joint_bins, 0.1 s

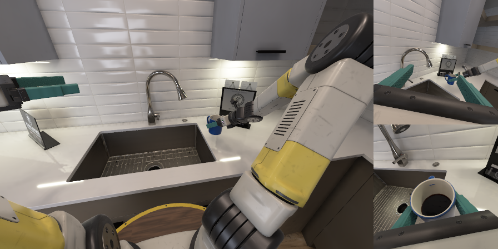R joints 69 23 44 119 71 23 56, 630 -312 1039, 74 34 -58, 42 -91 0, 77. L joints 18 -15 -31 123 70 90 60, 417 247 1339, 65 -76 -7, -76 -65 -6, 110. Camera -48 -18 1429, 86 -17 -48, -19 -98 0

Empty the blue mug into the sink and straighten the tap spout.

115 133 125 122 119 129 136 155 128 128 128 128 128 128 128 255
